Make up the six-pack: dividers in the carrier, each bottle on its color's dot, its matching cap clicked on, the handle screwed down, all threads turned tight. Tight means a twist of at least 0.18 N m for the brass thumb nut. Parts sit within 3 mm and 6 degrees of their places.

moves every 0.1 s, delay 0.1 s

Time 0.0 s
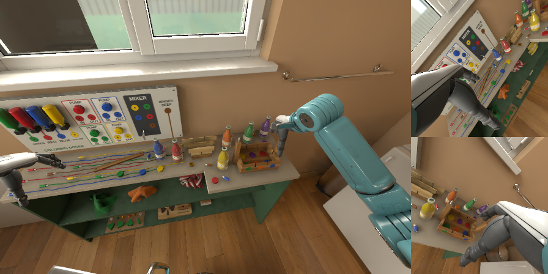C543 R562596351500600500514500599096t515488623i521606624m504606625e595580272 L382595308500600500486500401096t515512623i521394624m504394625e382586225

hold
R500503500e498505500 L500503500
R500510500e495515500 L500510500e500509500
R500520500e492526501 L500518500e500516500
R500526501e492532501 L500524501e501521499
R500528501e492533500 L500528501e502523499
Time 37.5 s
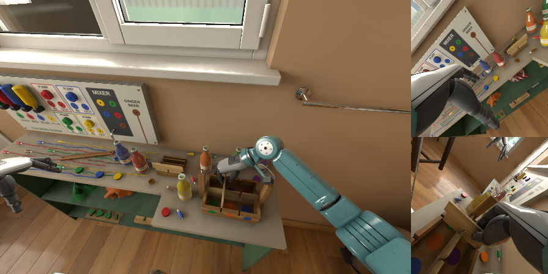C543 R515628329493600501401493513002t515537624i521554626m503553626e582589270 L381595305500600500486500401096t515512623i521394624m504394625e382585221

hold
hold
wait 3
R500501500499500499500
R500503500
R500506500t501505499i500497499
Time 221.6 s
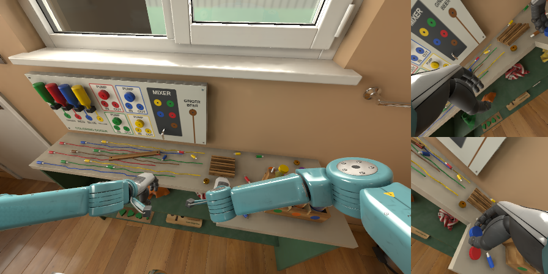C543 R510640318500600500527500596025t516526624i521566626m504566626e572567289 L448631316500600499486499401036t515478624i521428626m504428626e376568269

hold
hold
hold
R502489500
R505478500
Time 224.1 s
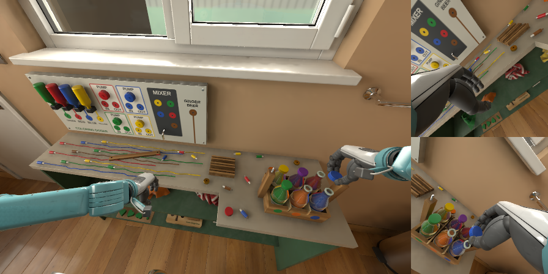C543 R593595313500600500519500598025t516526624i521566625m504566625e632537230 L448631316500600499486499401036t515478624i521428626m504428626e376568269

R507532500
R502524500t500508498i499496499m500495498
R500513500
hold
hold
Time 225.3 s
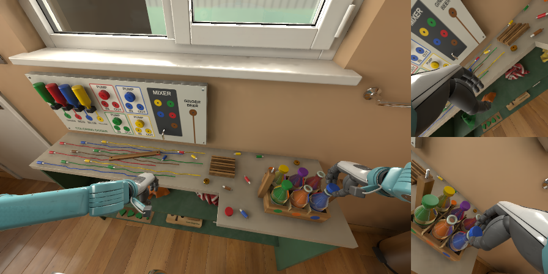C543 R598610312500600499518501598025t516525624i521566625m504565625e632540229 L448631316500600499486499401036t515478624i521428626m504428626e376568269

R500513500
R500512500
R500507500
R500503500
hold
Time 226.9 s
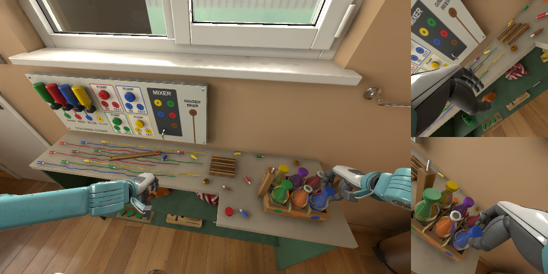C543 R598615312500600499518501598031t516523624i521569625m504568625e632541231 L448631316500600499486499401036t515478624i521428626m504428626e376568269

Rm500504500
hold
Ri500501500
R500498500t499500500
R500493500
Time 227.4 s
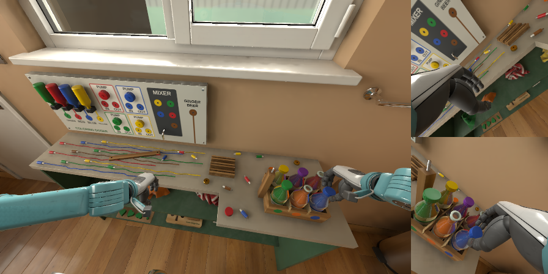C543 R598615312500600499518501598036t516521624i521572625m504572625e632541231 L448631316500600499486499401036t515478624i521428626m504428626e376568269

R500490499
R501489498501500499500
R501491498
hold
hold
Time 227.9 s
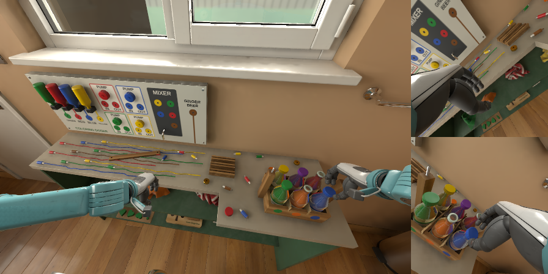C543 R598610311501600500518500598036t515521624i521572625m504572625e632540229 L448631316500600499486499401036t515478624i521428626m504428626e376568269

hold
Rt500505500i500496500m501495500
hold
Rt500505500i500496500m500495500
Rt500505500i500496500m500495500
Rt500504500i500496500m500495500
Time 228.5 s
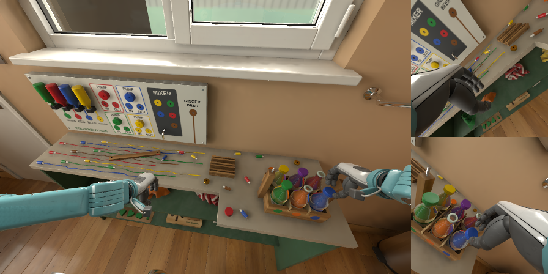C543 R598610311501600500518500598026t515526624i521568625m504567625e632540228 L448631316500600499486499401036t515478624i521428626m504428626e376568269

Rt500504500i500496500m500495500
Rt500504500i500496500m500495500
Rt500504500i500496500m500495500
Rt500504500i500496500m500495500
Rt500505500i500496500m500494500
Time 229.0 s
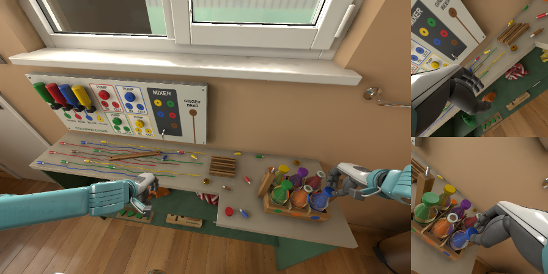C543 R598610311501600500518500598013t515533624i521561625m504559626e632540229 L448631316500600499486499401036t515478624i521428626m504428626e376568269

Rt500505500i500495500m500494500
Rt500505500i500495500m500494500
Rt500505500i500495500
Rt500505500i500495500
R500501500
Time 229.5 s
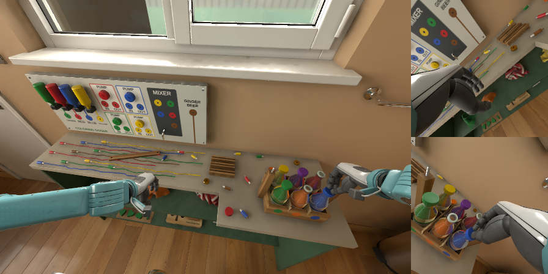C543 R598610311501600500518500598000t515540625i521555625m504551626e632540229 L448631316500600499486499401036t515478624i521428626m504428626e376568269

R500504500t501510496i500493497m500496498
R500506500t502524489i499484492m500492495
R500506500t503528486i498482491m501490495
R501505500t502519492i497488495m501495497
R501506499499500500500t504528485i495482491m501492495
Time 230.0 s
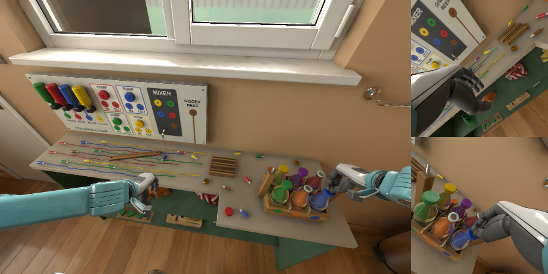C543 R599612312501600500518500598000t515547623i524550624m505548624e632541229 L448631316500600499486499401036t515478624i521428626m504428626e376568269

R501508499t506534479i496477487m500489493
R502509499i498475485
R501510498i497476486
R501512497498500500500
R502513497
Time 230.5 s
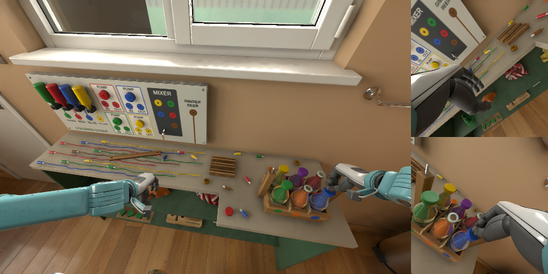C543 R599612312501600501518499598000t514548622i521549624m505548624e632541230 L448631316500600499486499401036t515478624i521428626m504428626e376568269

R502515496497501500500
R502516496
R502518496e500500505
R502519496497500500500
hold
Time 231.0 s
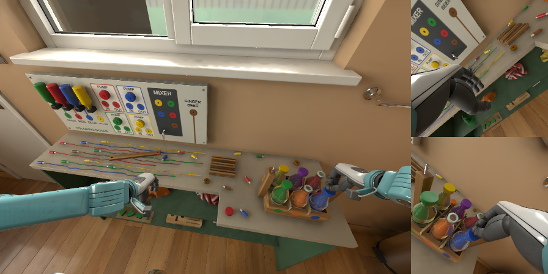C543 R599612313501600501519499598000t514548622i522549624m505548624e632540230 L448631316500600499486499401036t515478624i521428626m504428626e376568270

R502516496
R501511496
R500506496498500500500
R500501497499500500500
R499498497500500500500t506527484i497481490m500492495
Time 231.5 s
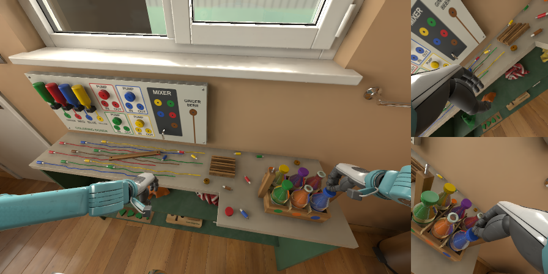C543 R599612312500600500519500598000t514548622i522550624m505548624e632540230 L448631316500600499486499401036t515478624i521428626m504428626e376568269

R499496499t503507495i499497497m500505499
R500496500t502481502i499515501m500517502
Rt501471503i500521501m500522502
R500501500t501474503i500518501m500517502
R500504500t500486501i500510500m500510500
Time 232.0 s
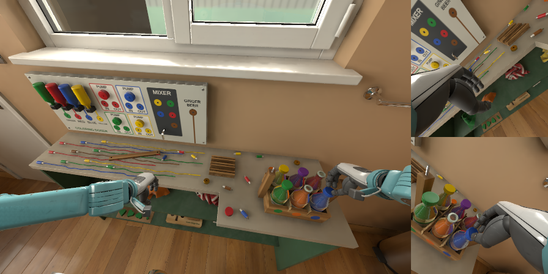C543 R598611311500600500519500598022t515529624i522566625m504566625e632540229 L448631316500600499486499401036t515478624i521428626m504428626e376568269

R499508501
R499509501
R499508501
R499506501
R499504501
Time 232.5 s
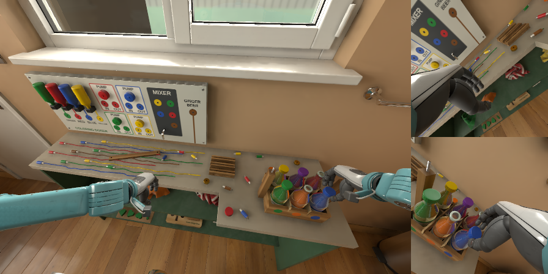C543 R598614312500600500519500598036t515521624i521572625m504572625e632540230 L448631316500600499486499401036t515478624i521428626m504428626e376568269

hold
R500501500
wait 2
Rt500505500i500496500m500495500
hold
Rt500505500i500496500
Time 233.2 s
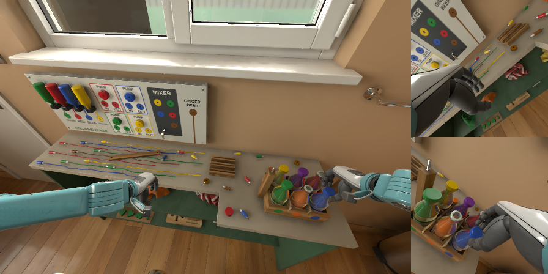C543 R598615312500600500519500598032t515523624i521570625m504570625e632541231 L448631316500600499486499401036t515478624i521428626m504428626e376568269

Rt500499500i500496500m500495500
Rt500499500i500496500m501500500
Ri500496500
Rt500503500i500501500m501500500
Rm500499500
hold
R500498500
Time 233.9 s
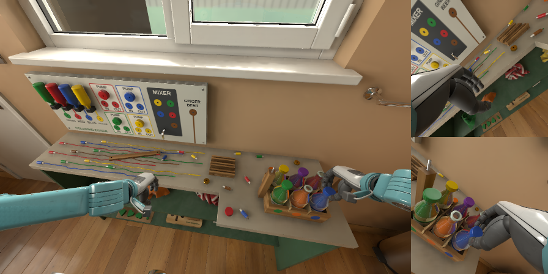C543 R598615312500600500519500598028t515524625i521567625m505568626e632541231 L448631316500600499486499401036t515478624i521428626m504428626e376568269

R500496500
R500495500
R500496500
R500497500
hold
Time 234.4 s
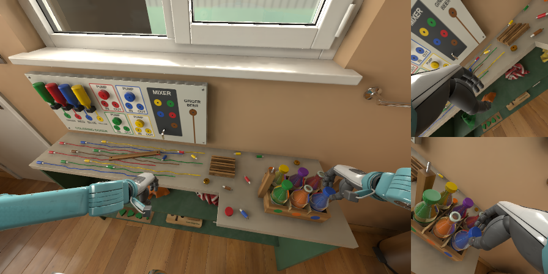C543 R598614312500600500519500598028t515524625i522568625m504568626e632540230 L448631316500600499486499401036t515478624i521428626m504428626e376568269

hold
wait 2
R491496500t500501500m500499500
R481491500t500499500m500501500
R468488499i500501500
R459487499t500496500i500504500m500504500
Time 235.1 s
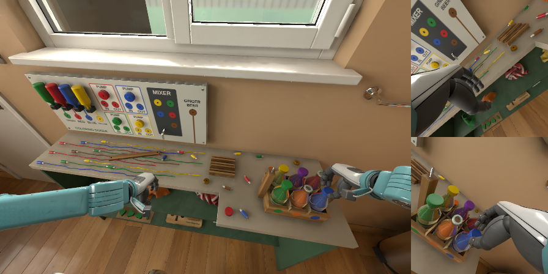C543 R594611312500600500519500598028t515525625i521568625m504568626e631540232 L448631316500600499486499401036t515478624i521428626m504428626e376568269

R451486499t500492500i500509500m500509500e492499535
R447485499e488496543
R445484499
R444484499500501500500
R444486499
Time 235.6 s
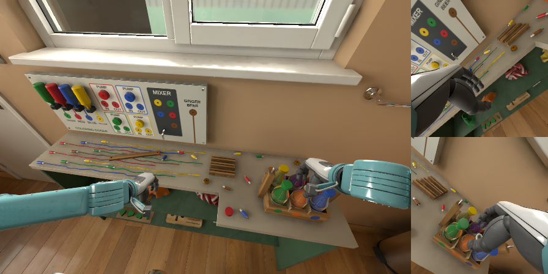C543 R570604311501600500519500598045t515517625i522576625m504577626e627539250 L448631316500600499486499401036t515478624i521428626m504428626e376568269

R444488499e466497554
R444494499e458500553
R444502499e454506549
R447515499e451515542
R452527499e453522533
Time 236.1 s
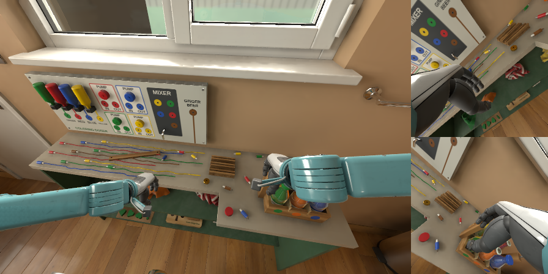C543 R541600311501600500520500598045t515517625i522577625m504577626e608540277 L448631316500600499486499401036t515478624i521428626m504428626e376568269

R461539499e459530522
R470547499e467532513
R479552499e475532505
R486553499500500501500e481532500
R493549500e487529496
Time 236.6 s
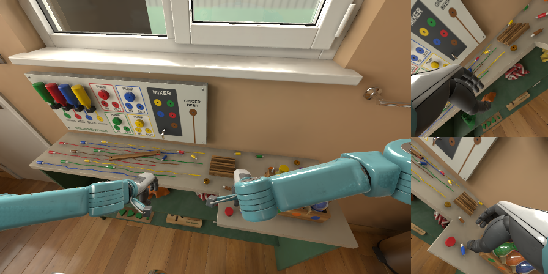C543 R522620311501600500520500598046t515516625i522577625m504577626e588554288 L448631316500600499486499401036t515478624i521428626m504428626e376568269

R497543500e491524495
R498533500e493518495
R499525499e495513496
R500513500
hold
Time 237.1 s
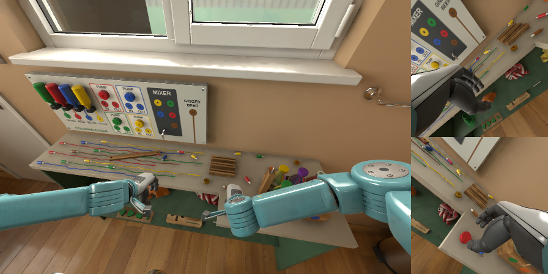C543 R519640310500600500520500598046t515516625i522577625m504577626e583566286 L448631316500600499486499401036t515478624i521428626m504428626e376568269

hold
R500500500
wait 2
R500501501
R500503501
R500509501
R500515500
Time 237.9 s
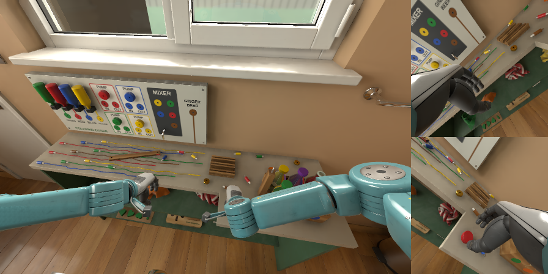C543 R520642311500600500520500598046t515516625i522577625m504577626e583567286 L448631316500600499486499401036t515478624i521428626m504428626e376568269

R500519500
R500519500
R500517500
R500513500501501500500
R500507500
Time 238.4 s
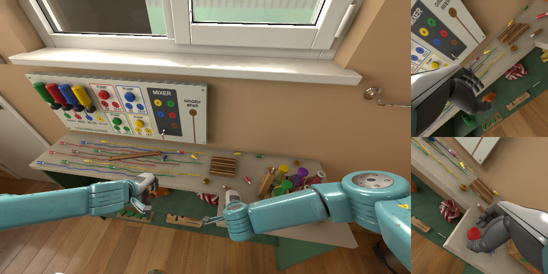C543 R520651311500600500520500598046t515516625i522577625m504577626e581572284 L448631316500600499486499401036t515478624i521428626m504428626e376568269

Re498499502
hold
Rt500507500i500495500m500494500
hold
Rt500507500i500495500m500494500
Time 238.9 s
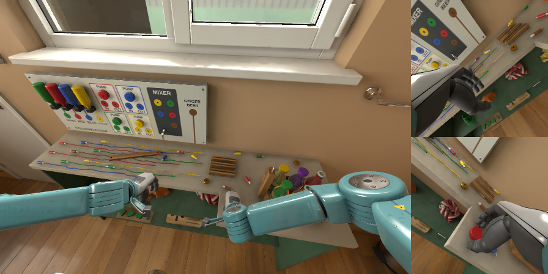C543 R519652311500600500521500598044t515517625i521576625m504576626e580572284 L448631316500600499486499401036t515478624i521428626m504428626e376568269

Rt500506500i500495500m500494500
Rt500506500i500495500m500494500
Rt500506499i500495500m500494499
Rt500502499i500495500m500499499
Rt500502499i499500500m500499499
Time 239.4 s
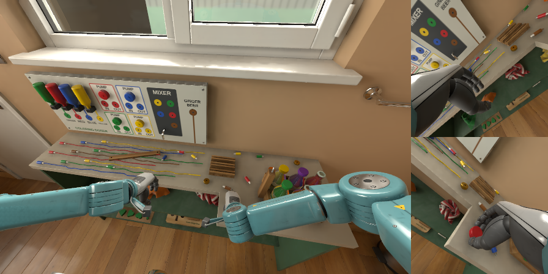C543 R519652311500600500521500598028t515524625i521568625m504567626e580572284 L448631316500600499486499401036t515478624i521428626m504428626e376568269

Rt500508498i499498499m500497499
Rt501513497i499495498m500495499
Rt501515497i500492498m500494499
Ri500492498
Rm500494498
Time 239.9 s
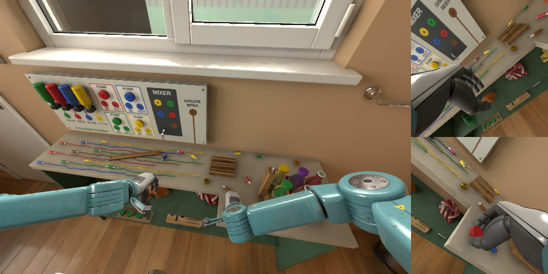C543 R520652311500600500521500598026t515526624i521567625m504567626e580572284 L448631316500600499486499401036t515478624i521428626m504428626e376568269

hold
hold
hold
R500490500
R501477500
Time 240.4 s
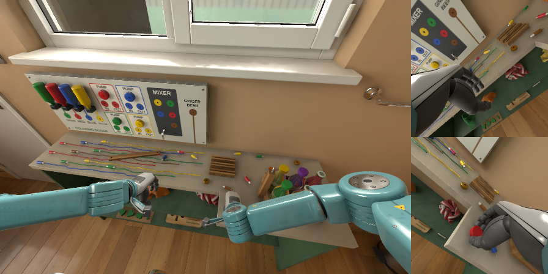C543 R520652311500600500521500598025t515526624i521566625m504567626e580572284 L448631316500600499486499401036t515478624i521428626m504428626e376568269

R502465501e509480506
R503457501e511475507
R506450502e515472506
R510446502e518469504
R516446504e522465501
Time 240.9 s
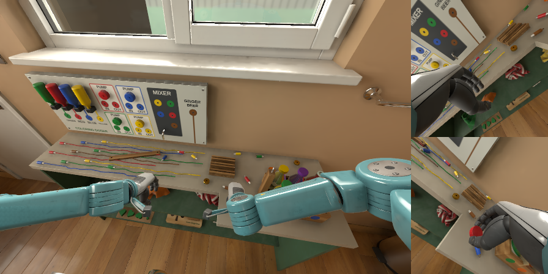C543 R521634311500600501521499598025t515526624i521566625m504567626e585562287 L448631316500600499486499401036t515478624i521428626m504428626e376568269

R522448505e527465496
R529453507e534467489
R536458508499499500500e536467482
R543466509
R548473510
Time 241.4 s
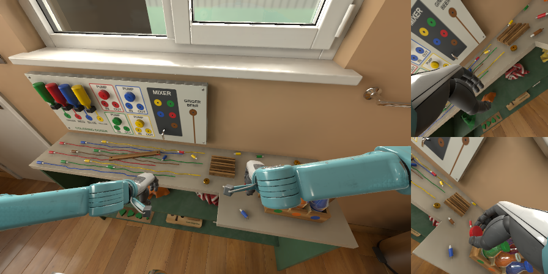C543 R534608314500600500520500598025t515526624i521566625m504567626e600545283 L448631316500600499486499401036t515478624i521428626m504428626e376568269

R552482512t499513497
R554489513e535488459
R555496513500499499500e531493458
R556499512e527495458
R556502512e522497461
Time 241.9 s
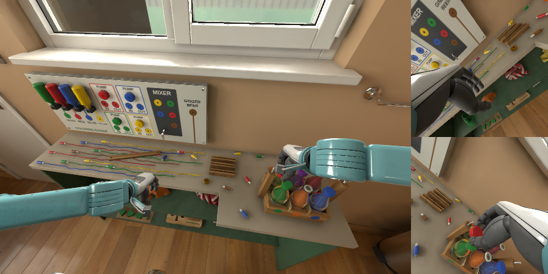C543 R560599320500600500519500598025t514526624i521566625m504567626e620537263 L448631316500600499486499401036t515478624i521428626m504428626e376568269

R556503512
R555505512
R554507512
R548510511501499500500
R539513509
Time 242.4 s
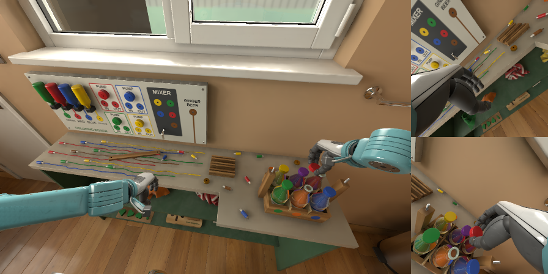C543 R589601326500600500519500598025t514526624i521566625m504567626e628537245 L448630316500600499486499401036t515478624i521428626m504428626e376568269

R525517505
R513517502
R504512501
hold
hold
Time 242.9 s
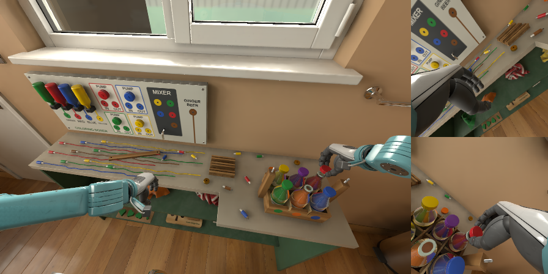C543 R601608329500600500518500598025t514526624i521566625m504567626e629539242 L448630316500600499486499401036t515478624i521428626m504428626e376568269

hold
hold
R499501499499500500500
R499503499
R499508499
R500511499
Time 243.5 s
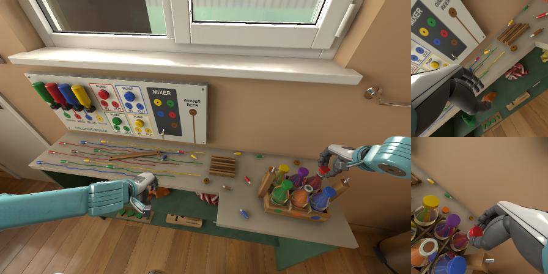C543 R600609329500600500518500598025t514526624i521566625m504567626e629539243 L448630316500600499486499401036t515478624i521428626m504428626e376568269

R500512500t501513497e499500503
R500511500
R499507500
hold
hold
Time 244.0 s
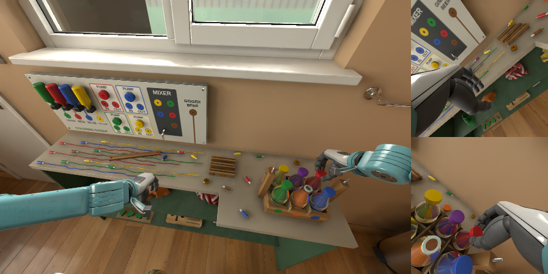C543 R600615329500600500518500598025t514526624i521566625m504567626e629540244 L448631316500600499486499401036t515478624i521428626m504428626e376568269

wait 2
Rt501507499i500496499m500497499
Rt501500500i500499500m500499500
Rt500499500i500501500m500501500
Rt500499500i500502500m500502500
Rt500498500i500503500m500503500
Rt500497500i500503500m500503500
Rt500496500i500503500m500504500
hold
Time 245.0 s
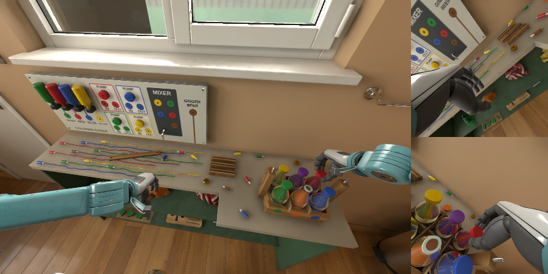C543 R600615328500600500518500598032t514523625i521569625m503570626e629540244 L448631316500600499486499401036t515478624i521428626m504428626e376568269

Rt500499500
Ri500501500
R501498500t501501500m501500500
R500493500
R501489500
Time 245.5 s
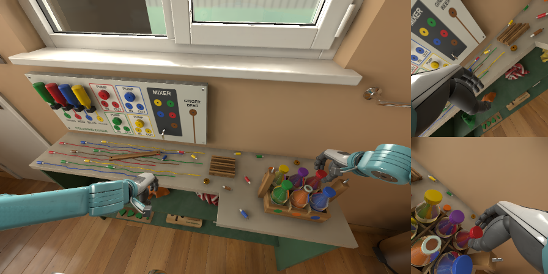C543 R600614328500600500518500598036t515521625i521572625m504573626e629540244 L448631316500600499486499401036t515478624i521428626m504428626e376568269

R501488499
R501491499
hold
hold
hold
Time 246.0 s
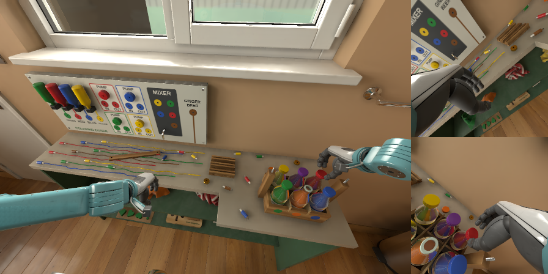C543 R601610328500600500518500598036t515521625i521572625m504573626e629539243 L448631316500600499486499401036t515478624i521428626m504428626e376568269

Rt500506499i500496500m500494499
hold
Rt500505500i500496500m500494500
Rt500503500i500496500m500495500
Rt500503500i500496500m500495500
Rt500504500i500496500m500495500
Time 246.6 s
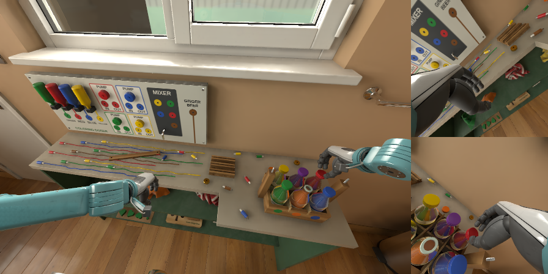C543 R601610328500600500518500598023t515528624i521566625m504565625e629539243 L448631316500600499486499401036t515478624i521428626m504428626e376568269

Ri500495500m500495500
Rt500503500i500495500m500495500
Rt500504500i500495500m500495500
Ri500495500m500495500
Rt500504500i500495500m500495500
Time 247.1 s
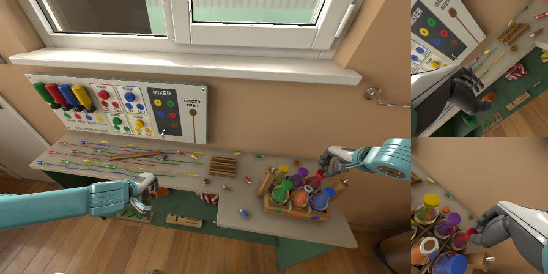C543 R601610328500600500518500598010t516533624i521559625m504557625e629539243 L448631316500600499486499401036t515478624i521428626m504428626e376568269

Rt500504500i500495500m500495500
Rt499504500i500495500m500495500
Rt499504500i500495500
Rt500504500
Rt500504500
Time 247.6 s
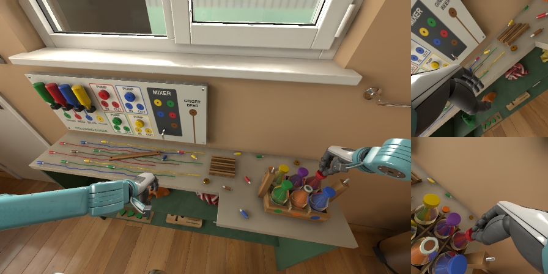C543 R601610328500600500518500598000t515538624i521552626m504550626e629539243 L448631316500600499486499401036t515478624i521428626m504428626e376568269

R500501500t500502500
R500504500t501510496i499492497m500497498
R501506500t503524489i498483492m500492495
R501506499t504528486i498480490m500491495
R501505499499500500500t503519492i499486493m501495497
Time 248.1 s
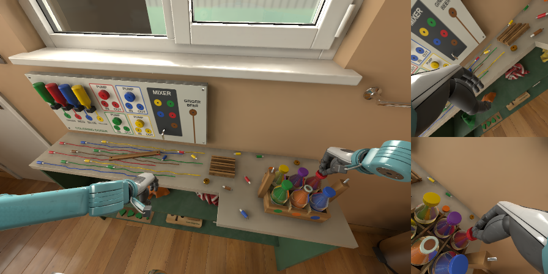C543 R601611328500600500518500598000t514543623i520550625m504548624e629540243 L448631316500600499486499401036t515478624i521428626m504428626e376568269

R501507499t503510496i500492497m501498499
R502509499t502501499i502498499m501501501
R502510498t502506497i502495498m500499499
R501512497t504522490i499485493m500494497
R501514497498500500500t506535480i497476487m501489494
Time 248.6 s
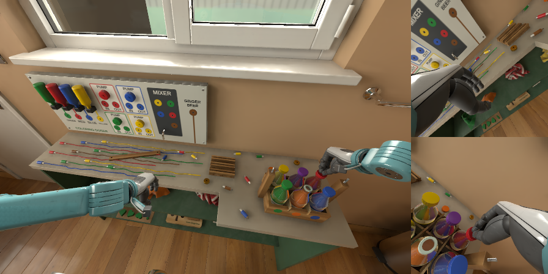C543 R601612329500600500518500598000t514542623i521549625m504548624e629540243 L448631316500600499486499401036t515478624i521428626m504428626e376568269

R501515497497501500500t507536479i497475486m501489494
R503517496i498475485
R502518496497500500500
R501520495i497477486m501490494
hold
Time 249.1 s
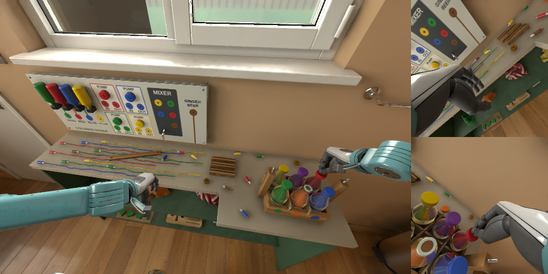C543 R602612330500600500518500598000t513546622i521546624m505547624e629540244 L448631316500600499486499401036t515478624i521428626m504428626e376568270

R502520494i497479487
R502517494
R501512495
R501506496498500500500
R500501496500500500500
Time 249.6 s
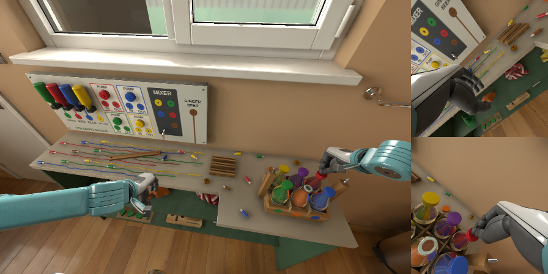C543 R601612329500600499518501598000t513547622i521545623m503547623e629540244 L448631316500600499486499401036t515478624i521428626m504428626e376568269

R499497497t507527485i498483490m502493496
R499495499t504507496i500500498m501504499
R499495501t502482503i501517502m500520503
Rt501473503i500519501m499523502
R500501500t501475503i500518501m499517501
